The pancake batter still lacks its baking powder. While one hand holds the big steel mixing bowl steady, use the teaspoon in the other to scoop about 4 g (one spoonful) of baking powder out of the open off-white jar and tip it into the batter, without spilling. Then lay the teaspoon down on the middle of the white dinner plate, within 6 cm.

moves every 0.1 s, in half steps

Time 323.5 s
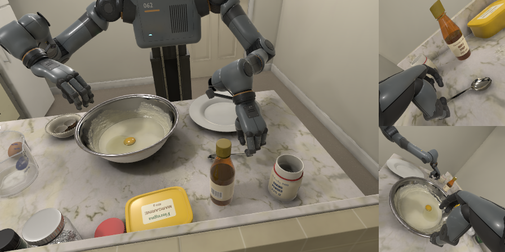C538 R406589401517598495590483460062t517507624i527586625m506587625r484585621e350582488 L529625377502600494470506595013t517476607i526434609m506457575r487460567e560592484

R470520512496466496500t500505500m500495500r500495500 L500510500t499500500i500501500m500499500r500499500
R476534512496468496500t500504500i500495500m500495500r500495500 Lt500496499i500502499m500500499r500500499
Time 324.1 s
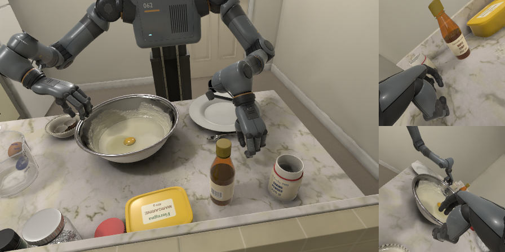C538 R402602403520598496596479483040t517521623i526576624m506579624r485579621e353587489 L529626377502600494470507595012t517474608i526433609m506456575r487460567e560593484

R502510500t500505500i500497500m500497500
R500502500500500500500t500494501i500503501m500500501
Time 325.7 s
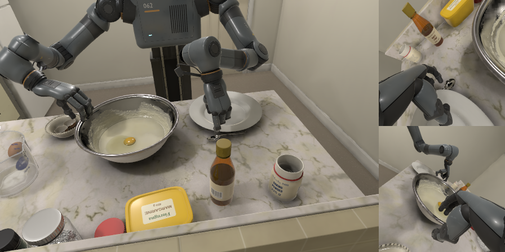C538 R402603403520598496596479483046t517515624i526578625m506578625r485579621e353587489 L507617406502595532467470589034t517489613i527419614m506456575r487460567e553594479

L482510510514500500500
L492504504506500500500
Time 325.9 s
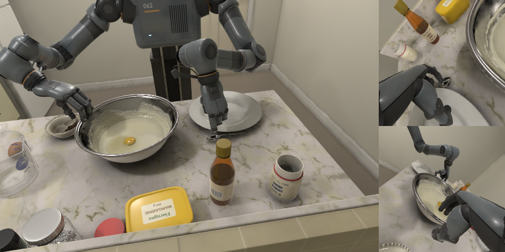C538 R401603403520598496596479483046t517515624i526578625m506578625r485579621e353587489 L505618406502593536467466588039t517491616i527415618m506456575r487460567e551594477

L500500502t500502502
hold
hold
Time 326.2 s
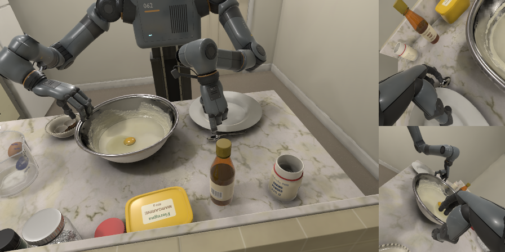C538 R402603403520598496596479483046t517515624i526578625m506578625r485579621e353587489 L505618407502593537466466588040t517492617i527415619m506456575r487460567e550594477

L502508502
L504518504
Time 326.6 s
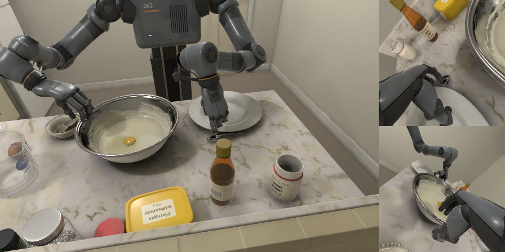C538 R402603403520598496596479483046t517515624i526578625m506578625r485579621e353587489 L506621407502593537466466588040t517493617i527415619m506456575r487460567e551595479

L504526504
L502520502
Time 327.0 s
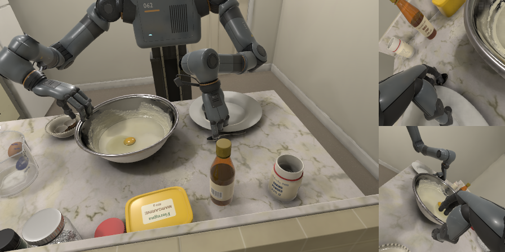C538 R402602403520598496596479483046t517515624i526578625m506578625r485579621e353587489 L506625408502593536466467588040t517493617i527416619m506456575r487460567e552596481

L498516502
Li500498500
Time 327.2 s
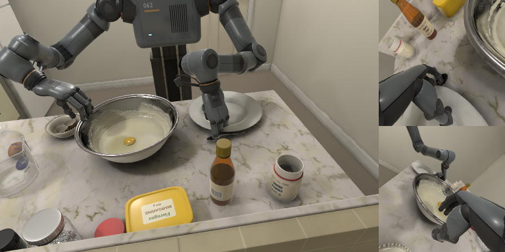C538 R402602404520598496596479483046t517515624i526578625m506578625r485579621e353587489 L506626408502594535466468588040t517493617i527417618m506456575r487460567e552596481

hold
Li500497501
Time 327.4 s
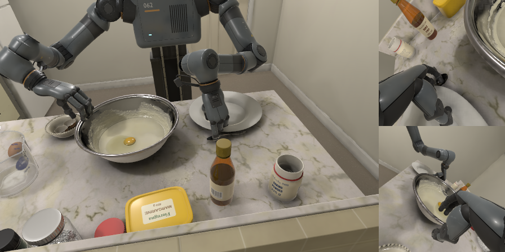C538 R402602404520598496596479483046t517515624i526578625m506578625r485579621e353587489 L506626408502594534466468588039t517493617i527417618m506456575r487460567e552596481

R500500498 Li500496501
L498512502
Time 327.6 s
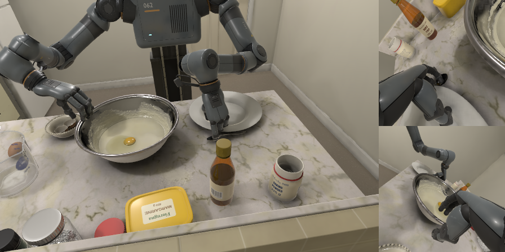C538 R402602404520598496596479483046t517515624i526578625m506578625r485579621e353587489 L506626408502594534466468588039t517493617i527417618m506456575r487460567e552596481

L498506494i500495501
L498502484508500502500
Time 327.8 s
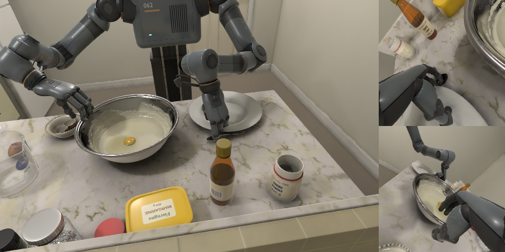C538 R402602404520598496596479483046t517515624i526578625m506578625r485579621e353587489 L506626407502594535466468588039t517493617i527417618m506456575r487460567e552596481

L494500470512500502500
L493500460514500504500i500494501
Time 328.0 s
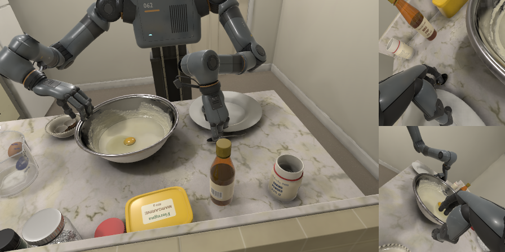C538 R402602404520598496596479483046t517515624i526578625m506578625r485579621e353587489 L506625405501592538466465587040t517493617i527417618m506456575r487460567e550594478

L491502452510500504500
L489502446506500502500
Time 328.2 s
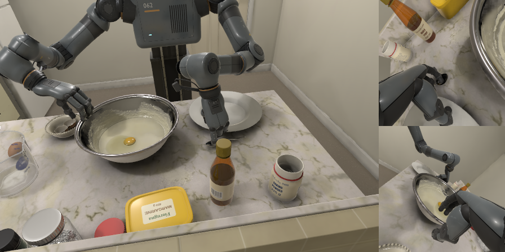C538 R402602404520598496596479483046t517515624i526578625m506578625r485579621e353587489 L505625400500591541466461586040t517493617i527416619m506456575r487460567e547592474

L489504442
L489504440i500494501
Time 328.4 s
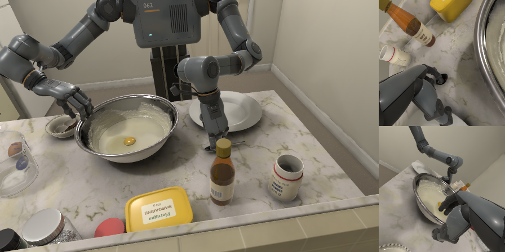C538 R402602404520598496596479483046t517515624i526578625m506578625r485579621e353587489 L504625393500591542466460585040t517493617i527416619m506456575r487460567e543589469

L489504442
L489506448
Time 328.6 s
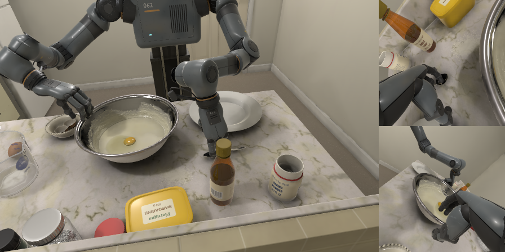C538 R402602404520598496596479483046t517515624i526578625m506578625r485579621e353587489 L502625387500591542466460585040t517493617i527415619m506456575r487460567e539585465

L493506460i500494500
L494506474
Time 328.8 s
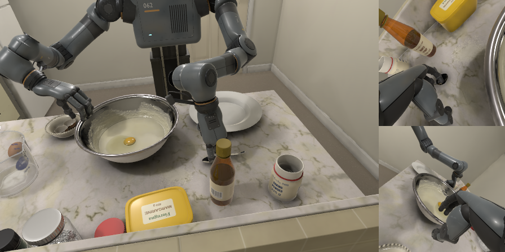C538 R402602404520598496596479483046t517515624i526578625m506578625r485579621e353587489 L501625383500591542466460585040t517493617i527416619m506456575r487460567e536583463

hold
L500506496
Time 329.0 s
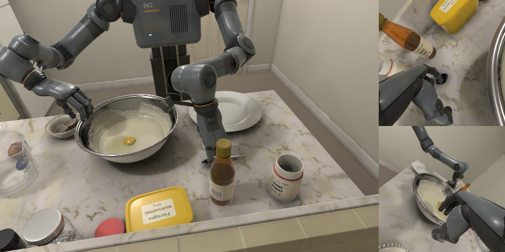C538 R402602404520598496596479483046t517515624i526578625m506578625r485579621e353587489 L501625381500591542466460585040t517493617i527415619m506456575r487460567e535582462

hold
hold
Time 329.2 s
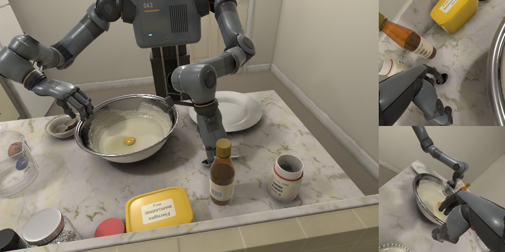C538 R402602404520598496596479483046t517515624i526578625m506578625r485579621e353587489 L501625381500591542466460586040t517493617i527415619m506456575r487460567e535582462

L500492498i500494499
L502478498t500497496i500499496
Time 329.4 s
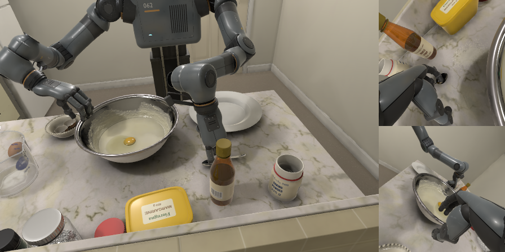C538 R402602403520598496596479483046t517515624i526578625m506578625r485579621e353587489 L501623381500591542467460585042t517493617i528411619m506456575r487460567e535582462

L512472498494498500500t500497500i499505500
L522476500486496498500t500491499i499512499m500500498r500500498
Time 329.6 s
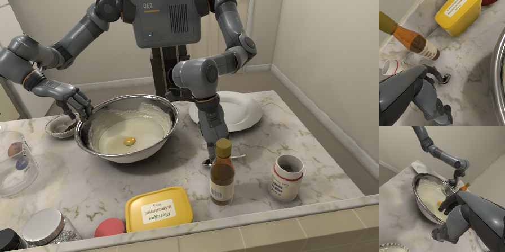C538 R401603403520598496596479483046t517515624i526578625m506578625r485579621e353587489 L503620380500592539465463586038t517490616i527415618m506456575r487460567e536581462

L526486502482494498500t500496494i499507494m500500501r500500501
L530494500482494498500t501496491i500506491m500500501r500500501e536512521
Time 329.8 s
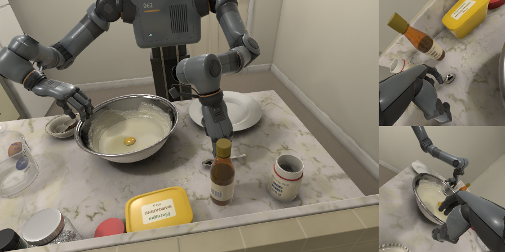C538 R402602403520598496596479483046t517515624i526578625m506578625r485579621e353587489 L506619380499595532463470588029t517485612i527422613m506456575r487460566e540583464

L532502498482496498500t500501494i500501493r500500501e538512523
L532504498480496498500t500498497i500503497
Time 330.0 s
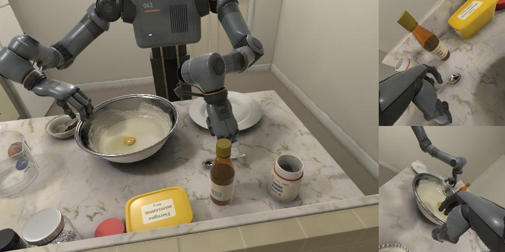C538 R402602403520598496596479483046t517515624i526578625m506578625r485579621e353587489 L509620380500597526461476589029t517485608i527423609m506456575r487460567e544584466

L536508499476492496500t500496499i500505499
L542512499472492496500t500493499
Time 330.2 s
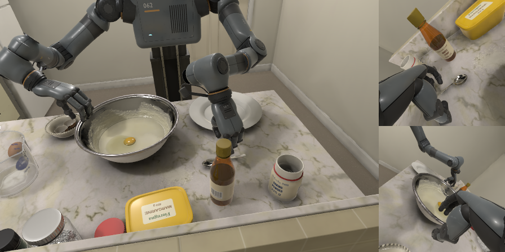C538 R402603403520598496596479483046t517515624i526578625m506578625r485579621e353587489 L514621379501599516458486590024t517483608i526426609m506456575r487460567e548587470

L546516499470492496500t500495500i500505501
L546518499470492498500i500504500
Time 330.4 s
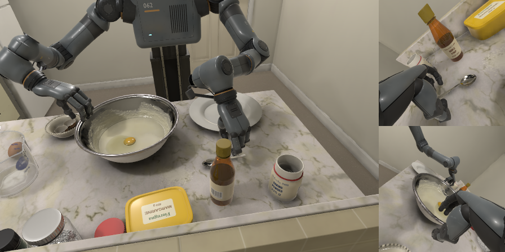C538 R402602403520598496596479483046t517515624i526578625m506578625r485579621e353587489 L519623379502600504456497590020t517479608i526429609m506456575r487460567e552589474

L536516501476494498500t500498500i500505500
L524512500484496498500t500498500
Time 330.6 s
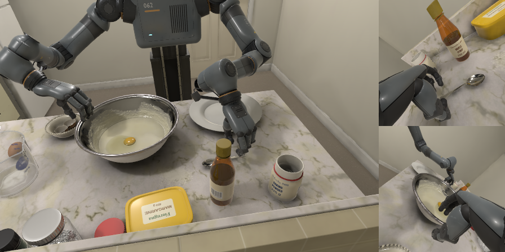C538 R402602403520598496596479483046t517515624i526578625m506578625r485579621e353587489 L522624378503600496454505588017t517478608i526432609m506456575r487460567e555592479

L512506500492498498500t500497500
Lt500497500
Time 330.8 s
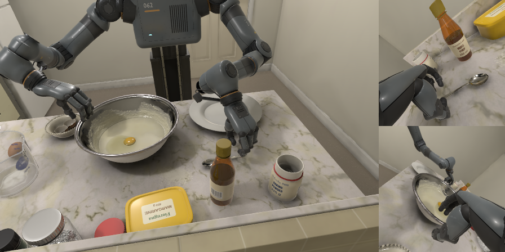C538 R402602403520598496596479483046t517515624i526578625m506578625r485579621e353587489 L523625378503600494453507588015t517476608i526433609m506456575r487460567e556593480

Lt500499499i500503499m500500499
Lt500495498i499507498m500500497r500500497
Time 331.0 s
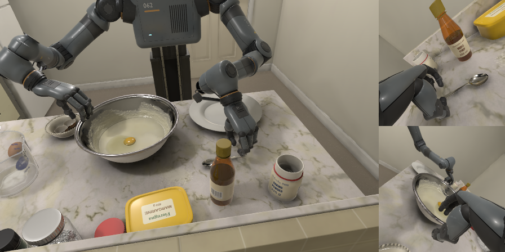C538 R402602403520598496596479483046t517515624i526578625m506578625r485579621e353587489 L523625378504600494453507588013t518475607i526435608m506456575r487460567e556593480

R502502500t500503500i500497500m500497500r500497500 L500502498t500500499i500501500m500499500r500500499
R504514500t500505500i500498500m500499500r500496500 L504512490500506500500t500500501i500497501m500500501r500500501
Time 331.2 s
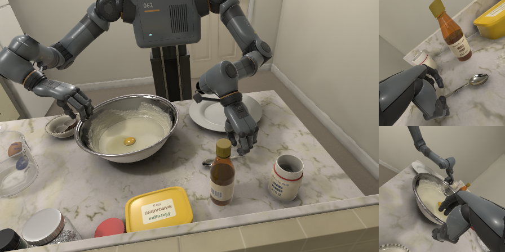C538 R402603403520598496596479483044t517517624i526577625m506577625r485577621e353587489 L523625378503600494454507588010t518473606i525437608m506456574r487460565e556593480

R506526500t500514498i499493499m500496499r501494500 L506522482500512500500
R506530500t500504500i500496500m500496500r500496500 L504528486500510500500r500500501
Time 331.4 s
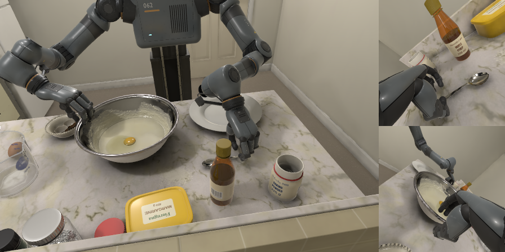C538 R402606403520598496596479483034t517524623i526573624m506575624r485574621e353588489 L524628376503600494458507590012t517474608i526434609m506456575r487460567e556592480

R506528498t500502500i500496500m500495500r500496500 L500530496
R504516500t500497500i500501500m500499500 L498526500
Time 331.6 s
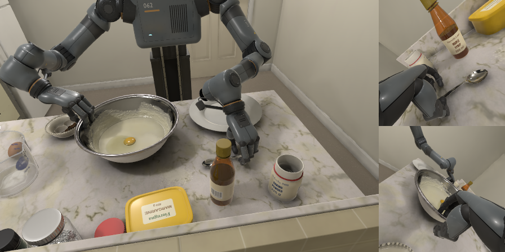C538 R403609403521598496596479483032t517523623i526572624m506572624r485572621e354589490 L524631376503600494459507591013t517474608i526433609m506456575r487460567e556593480

Rt501511498i500494499m500498499 L500520502
Rt502522494i499489497m500495498r500497499 L500510502
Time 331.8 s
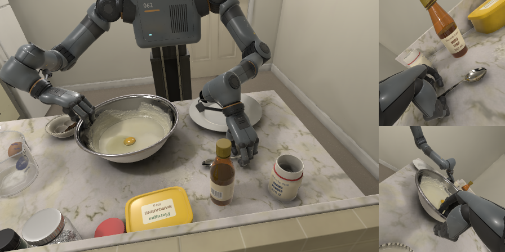C538 R403609403521598496596479483025t518529622i526569624m506572624r485572621e354589490 L524632376503600494459507591012t518473607i526433609m506456575r487460567e555593481

Rt502522494i499488498r500496499
R500502498t499490502i500503501m500500501r500499500 L502508500
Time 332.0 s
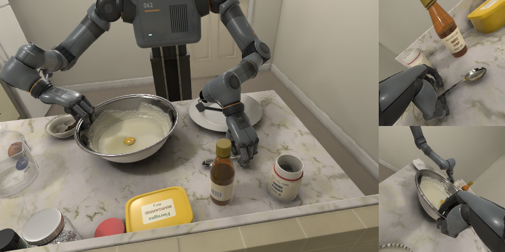C538 R404609403521598496596479483008t519542619i525566623m506568623r485570621e354589490 L524632376503600494459507591012t518473607i526433609m506456575r487460567e555594481

hold
Rt498481504i501506501 L502508500500498500500t499501501
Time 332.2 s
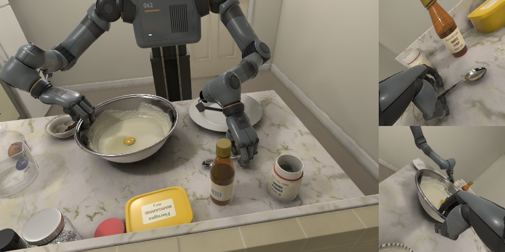C538 R403609403521598496596479483027t517527623i526570624m506570624r485571621e354589490 L524632376503600494459507591012t518473607i526433609m506456575r487460567e555594481

R504500498t499492502i500502501r500501500 L502504504500494500500
R508500496t500498500 L504502506500492500500
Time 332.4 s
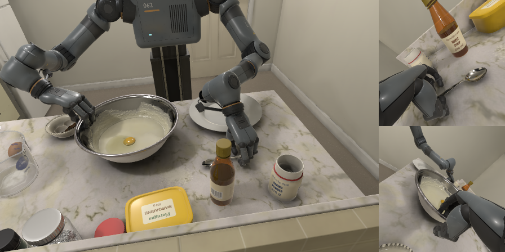C538 R404609403521598496596479483032t516522624i526572625m506571624r485571621e354589490 L524632376503600494456507590011t517473607i526433609m506456575r487460567e555594481

R508498496i500499500 L504502506
Lt499502502
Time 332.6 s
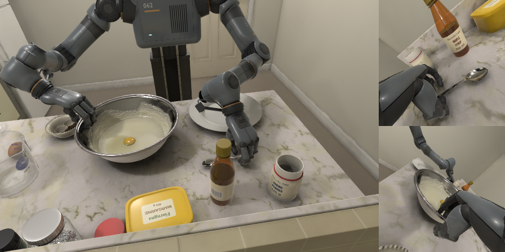C538 R404609403520598496596479483031t517523623i526571625m506571624r485571621e354589489 L524632376503600494456507589011t517473607i526433609m506456575r487460567e555594481

R500498502 L502502502
Rt500502500i500496499m500498500r500497500 Lt500499501i500502500
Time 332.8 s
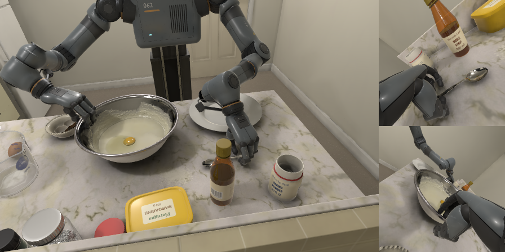C538 R404609403520598496596479483031t517523623i526570625m506571624r485571621e354589489 L524632376503600494455507589012t517473608i526433609m506456575r487460567e555594481

Rt500504500i499494500m500496500r500495500 Lt500496500i500505500
Rm500496500r500495500
